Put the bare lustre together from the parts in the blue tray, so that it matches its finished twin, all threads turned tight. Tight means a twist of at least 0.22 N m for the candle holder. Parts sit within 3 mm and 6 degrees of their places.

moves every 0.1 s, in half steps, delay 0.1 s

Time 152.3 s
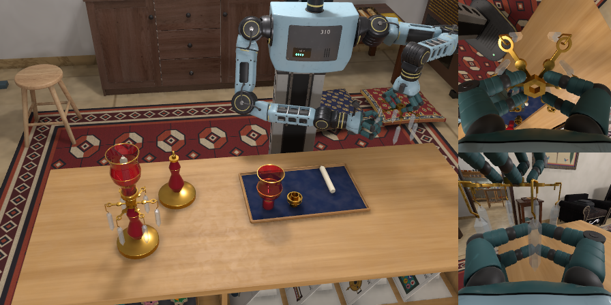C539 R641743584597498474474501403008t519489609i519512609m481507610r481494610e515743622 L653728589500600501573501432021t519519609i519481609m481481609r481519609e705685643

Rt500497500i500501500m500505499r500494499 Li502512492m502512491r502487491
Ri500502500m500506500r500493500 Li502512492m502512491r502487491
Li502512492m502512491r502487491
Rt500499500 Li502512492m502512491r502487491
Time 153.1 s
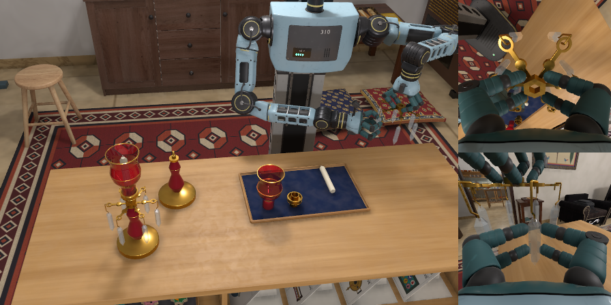C539 R641743584597498474474501403014t519484609i519515609m481515609r481485609e515743622 L654728589500600501573501432021t519519609i519481609m481481609r481519609e705685643

Rt500496500i500504500m500504500r500496500 Li502512492m502513491r502487491
Ri500504500 Li502512492m502513491r502487491
Li502512492m502512491r502487491
Li502512492m502512491r502487490
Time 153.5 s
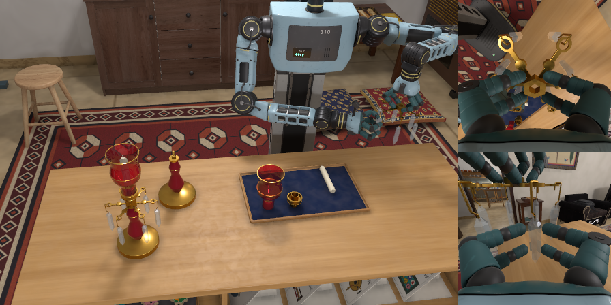C539 R641743584597498474474501403021t519481609i519518609m481518609r481482609e515743622 L654728589500600501573501432021t519519609i519481609m481481609r481519609e705685643

Li502512492m502512491r502487490
Li502512492m502513491r502487491
Li502512492m502513491r502487491
Li502512492m502512491r502487491
Li502512492m502512491r502487490
Li502512492m502512491r502487490
Li502512493m502512492r502487491
R496500500 L498498500498502500500t500494497i502509494m502510493r502490493
R494500500 L500498498498506500500t500495498i502508496m502508495r502491494
L500500494500514500500t500496498i502507496m502507495r502492495
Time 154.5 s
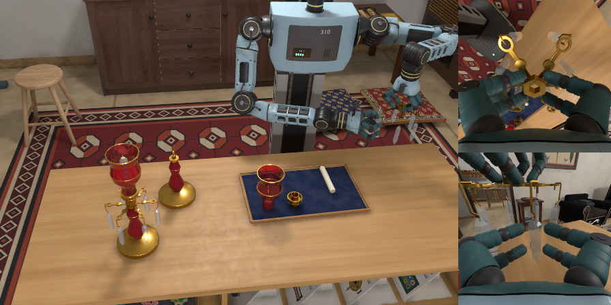C539 R641743584597498474474501403024t519480609i519520609m481519609r481480609e515743622 L654728589500600501573501431021t519519609i519481609m481481609r481519609e705685643

R496502502 L500500490500524500500i502506497m502506496r502493495
L499500484500532498500t500497498i502505497m502506496r502494496
L499500480500538498500i502505497m502505496r502494496
L499500478500540500500i502505497m502505497r501495496
